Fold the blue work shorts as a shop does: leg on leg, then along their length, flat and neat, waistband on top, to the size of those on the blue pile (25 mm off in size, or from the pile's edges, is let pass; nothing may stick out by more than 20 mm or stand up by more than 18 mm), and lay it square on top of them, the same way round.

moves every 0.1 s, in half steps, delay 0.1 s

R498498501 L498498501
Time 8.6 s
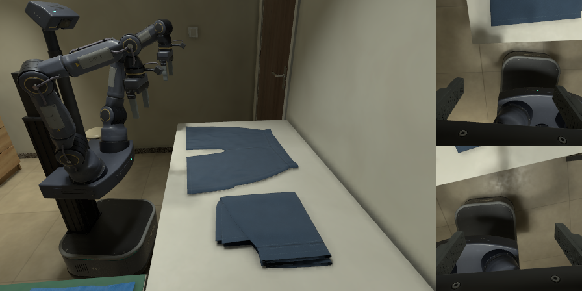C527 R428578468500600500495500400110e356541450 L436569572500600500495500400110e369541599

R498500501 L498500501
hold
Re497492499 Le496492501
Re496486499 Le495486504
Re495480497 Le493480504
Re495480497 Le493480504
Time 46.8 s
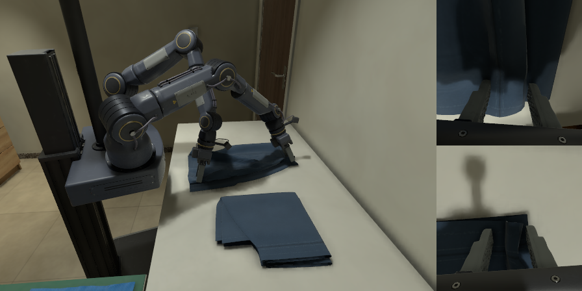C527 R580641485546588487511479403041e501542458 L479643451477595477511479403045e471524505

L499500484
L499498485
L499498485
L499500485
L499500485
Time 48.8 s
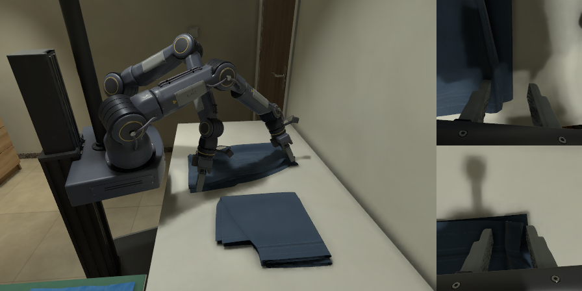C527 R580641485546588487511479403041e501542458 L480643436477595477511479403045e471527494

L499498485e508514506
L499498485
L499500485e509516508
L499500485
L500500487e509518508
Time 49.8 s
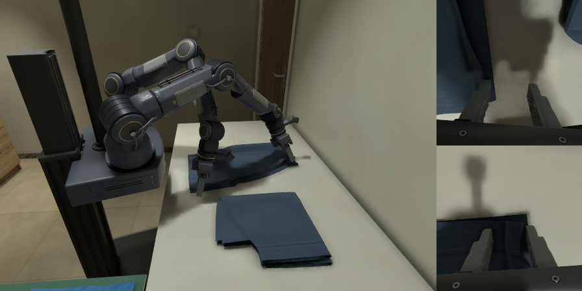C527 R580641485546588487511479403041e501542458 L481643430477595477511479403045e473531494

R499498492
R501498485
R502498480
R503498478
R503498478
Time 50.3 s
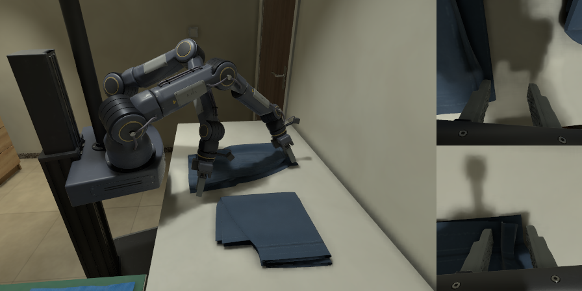C527 R580641483546588487511479403041e501541457 L481643430477595477511479403045e473531494

R501498477498500501500
R500498475
R503496476
R503496476
R501496477
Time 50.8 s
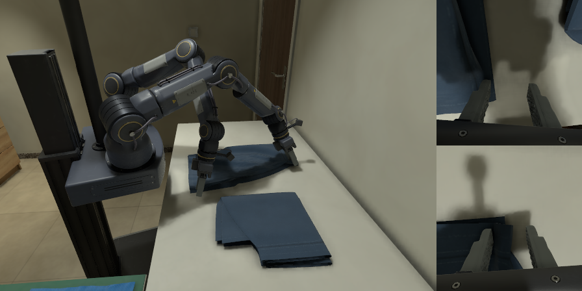C527 R582640476545588486512479403041e502539453 L481643430477595477511479403045e473531494

R501496477
R501496479
R502496480
R501496483
R500498487
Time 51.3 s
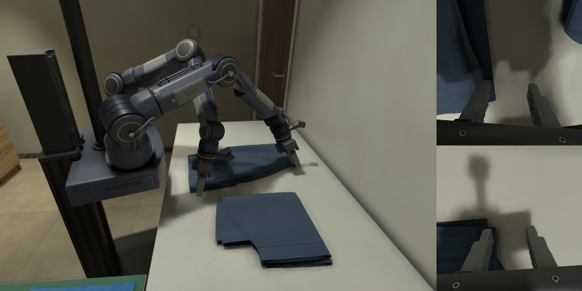C527 R583640470545588486512479403041e503537451 L481643430477595477511479403045e473531494

hold
R497498499
hold
hold
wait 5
R494482500503498501525 L501484502500496500520
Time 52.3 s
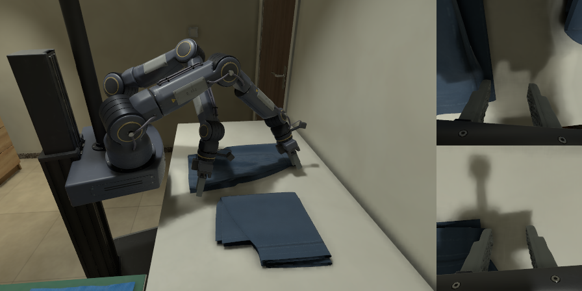C527 R583640469545588486512479403041e503536450 L481643430477595477511479403045e473531494

R491466497503494501500 L506468504503492501500
R485450492503492503500 L511450507504490501500
R480442490504488505500 L514442512506486500500
R479442486504484507500 L514444518506482498500
R478450484501478508500 L514448525506476498500
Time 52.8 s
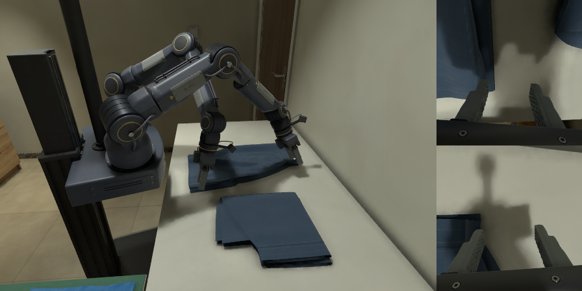C527 R580630467544589492519482404066e501525442 L484632432479595478520482404064e469522496

R475454481499476509500 L516452537506474498500
R475456483499474509500 L515456546506472498500
R475460481499474509500 L512458557506472498500
R473464482499474509500 L513458565508472498500
R472466480499474509500 L512462570506474500500
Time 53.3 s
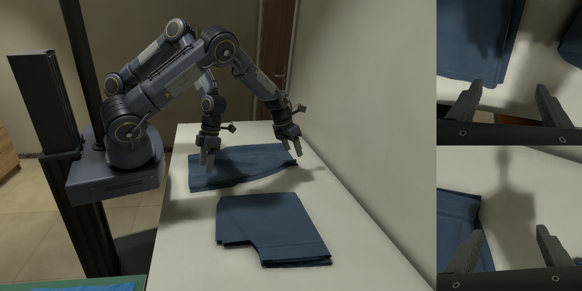C527 R574619463538593500541484410066e499515428 L488621443486597479542486410065e462510504

R472468480499474509500 L512466574506474500500
R472470480499476509500 L512470576506472498500
R471472482499476509500 L513470578508472498500
R470472480497474509500 L513472580508472498500
R468476481497474509500 L512478576506474498500
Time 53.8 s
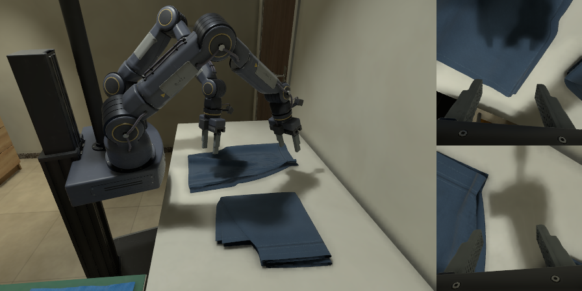C527 R568612458530595507560486421066e497511418 L492613460492598481561490421065e455503512

R467476481499474509500 L514482573506474498500
R468478485499474509500 L514486567506474500500e483488526
R468480487498474507500 L513488559506472500500e488492521
R466482486496474508500 L515492558506472500500
R464482487494474506500 L515494552506474500500
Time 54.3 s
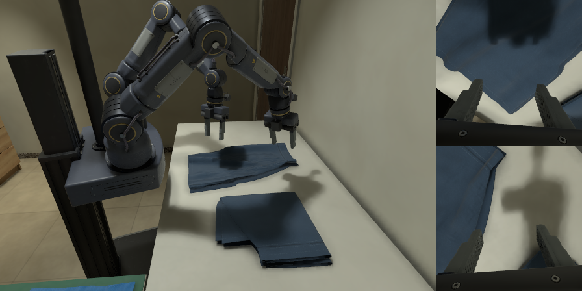C527 R559606453520597511579491439066e493507407 L496609479497599485579493440065e449498520

R461480485494474506500 L517494553506472500500
R462482487494474506500 L519494551506472500500
R461482485493474504500 L519494551506472500500
R458484488493472504500 L518494549504472501500
R458482486493472504500 L517494547504472501500
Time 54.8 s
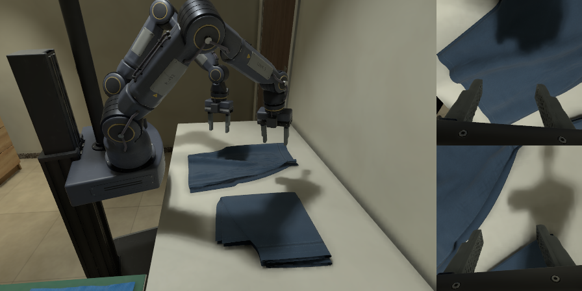C527 R551602450513599510590492458066e490504403 L501608491499599490591496458065e448497521

R458484488494474506500 L519496544505474503500
R456484489494474506500 L519498544505474503500
R455488490493474504500 L521498544504474501500
R455488490493472504500 L521496544506472500500
R453490490493472504500 L522496541506472500500
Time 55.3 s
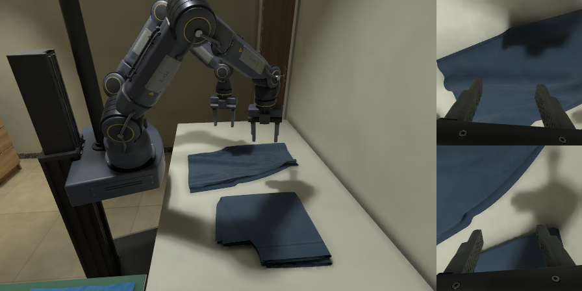C527 R539598447507600506598494483066e484499399 L507607504500600494599499483065e449498522

R453490490494474506500 L521496539506472500500
R451490493494474506500 L521498537504474501500
R455492492493476504500 L519498534504476501500
R462496493495480504500 L515498527504480501500
R472496497497486503500 L511498520503486501500
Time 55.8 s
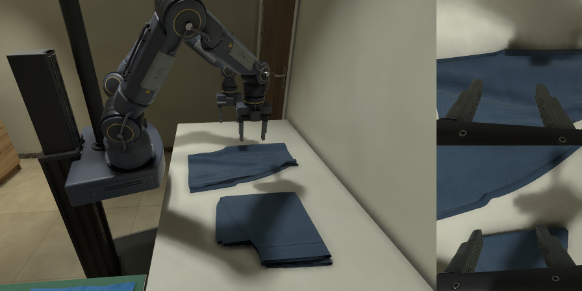C527 R529596445502600502600498505066e480497397 L513607512500600498600500505065e451500521

R485498499 L506500511502492499500
hold
R496498501500500500500
hold
R498498501
hold
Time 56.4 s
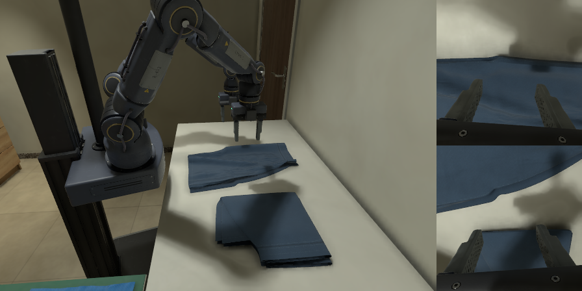C527 R525596444500600500599500511066e478496397 L514607515500600500599500512065e452501521

L497496499
R497500499
hold
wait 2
R499510503503498501491 L498508501500500500495
R497524505506496500500 L498516501
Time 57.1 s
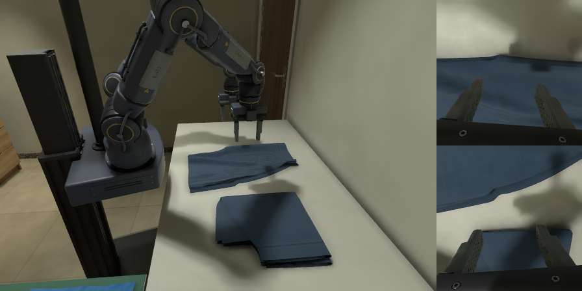C527 R525597444500600501599500512066e479496397 L514607515500600500599500512065e452501521

R497542509511494503500e524522490 L500528500
R494552513513494502500e532528488 L499536498
R494560513516494503500e536532488 L499542498
R492564513516492503500 L499544498
R494566513516492503500 L499546498
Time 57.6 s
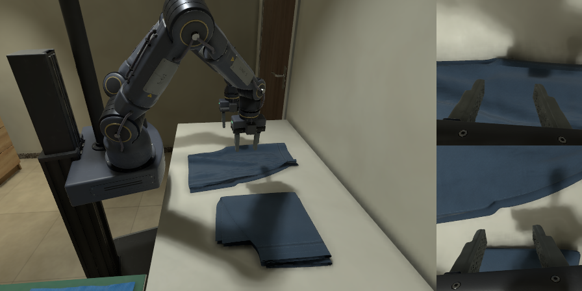C527 R525609447497599511599501517057e484501395 L515615515500600500599500512060e455504520

R494564513518492503500 L499546498
R494564513518492503500 L499546498
R494562513516492503500 L502544499
R494562513516492503500 L502542499
R494558513516494503500 L500540500
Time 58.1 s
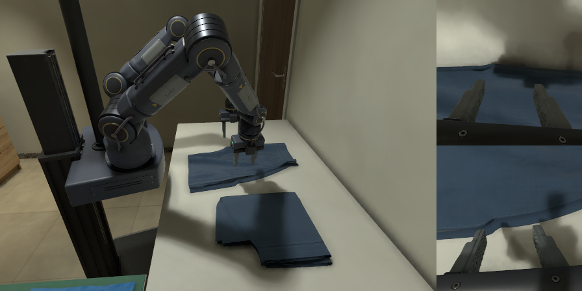C527 R523628450493596526597501524057e496515390 L515628514500600500599500512060e463512519

R495546510513496502500 L499532498
R496530508509496501500 L499522498
R495516504 L498510501
R496504501 L498502501
hold
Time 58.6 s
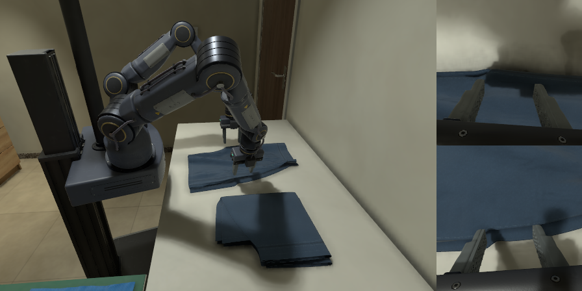C527 R523635452491594533596500527057e500522388 L516634514500600500599500512060e465515519

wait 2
R498504501 L498504501
R498510501 L498512501
R497518503 L500522500
R497522503 L500528500
R497524503 L498530501e513524508
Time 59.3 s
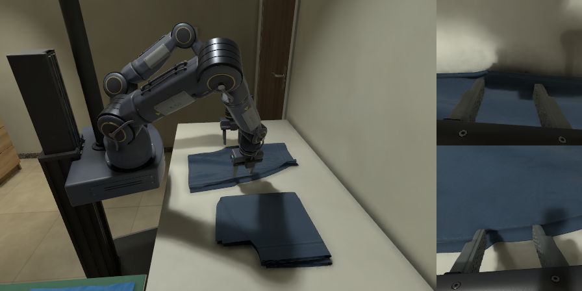C527 R523638452490594533596500527057e502525389 L516637513500600500599500512060e467518518

R497524503 L498530501
R497520503 L498524501499502498500
R498514501 L500516500
R498506501 L498508501
hold
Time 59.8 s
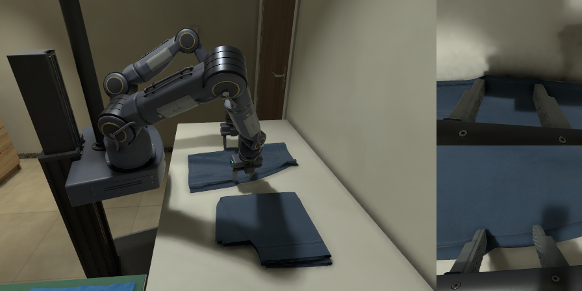C527 R523643453491594533596500527057e503528390 L516643513500600500599500511060e469521519

hold
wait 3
R498500501 L497502499
R498502501 L497504499
R499504503 L498504501
R497504503 L498504501
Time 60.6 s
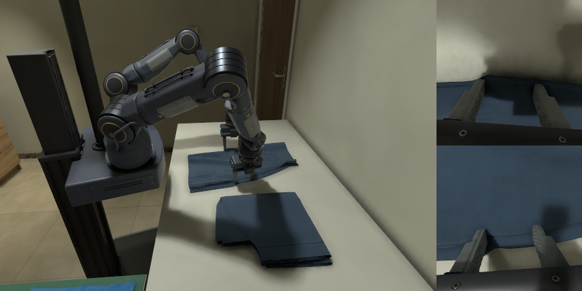C527 R523644453490594533596500527057e504528390 L516644513500600500599500511060e470522519

R497504503 L498504501
hold
R499502503
R497504503 L498504501
R497502503502500499500
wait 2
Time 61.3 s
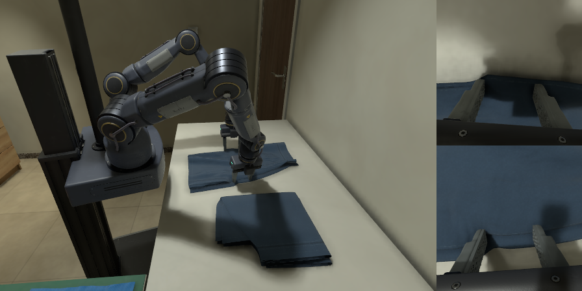C527 R522645453491594533596500527057e504529390 L516644513501600500599499511060e470522519

R498504501
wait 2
R496504501500500500490 L497504499500500500490
R496502501500500500490 L497504499500500500490
R498504501499500498490 L498504501500500500490
L498504501498500501490
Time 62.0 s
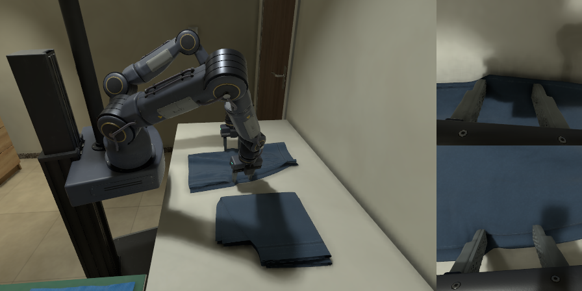C527 R522645453491594533596500527050e504529390 L516644513501600500599499511050e470522519

R498502501500500500490 L496504501498500501490
R498504501500500500490 L496504501501500502490
R498504501500500500490 L496504499501500502490
R498502501499500498490 L496504499500500500490
R498504501499500498490 L494504502500500500490
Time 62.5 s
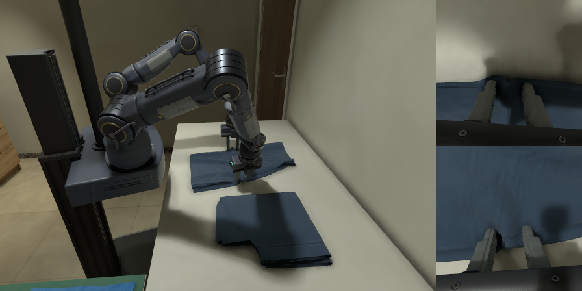C527 R522645453491594533596500527028e504529390 L517644513501600500599499511029e470523519

R498504501500500500490 L494504502501500502490
R498504501500500500490 L494504502501500502490
R498502501500500500491 L496504501499500503490
R497504499500500500493 L494506502498500501492
R497504499500502500494 L494506502500500500494
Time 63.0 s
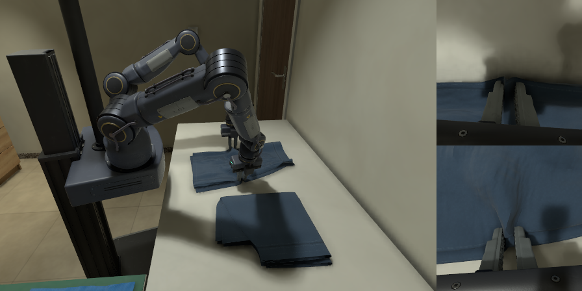C527 R522644453490594533596500528011e504529390 L517644513501600500599499511008e470523519

R497504499499502498494
R497504499499500498495
R497504499500500500495 L494504502
R499504498498500501495
R499504498498500501495
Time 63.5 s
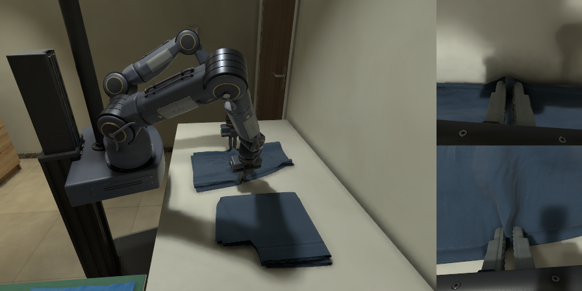C527 R522644453491594534596500527007e504529390 L517644513501600500599499511008e470522519

hold
R497506499
hold
R497504499
hold
L494506502
hold
hold
L494504502
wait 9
R497506499 L496506501
hold
R497504499 L494504502
hold
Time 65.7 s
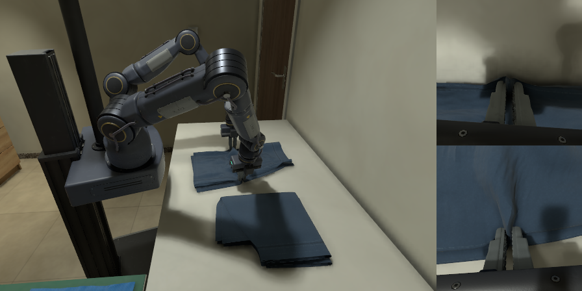C527 R522644453491594533596500527007e504529390 L517644513501600500599499511008e470522519

hold
hold
hold
hold
hold
hold
R497506499
L496506501
R497504499
hold
L494504502
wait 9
R497502499 L496500501
R497496499 L496496501
R497490499497502499500 L496490501
R497484499 L496482501
R497480499497502499500 L496478501
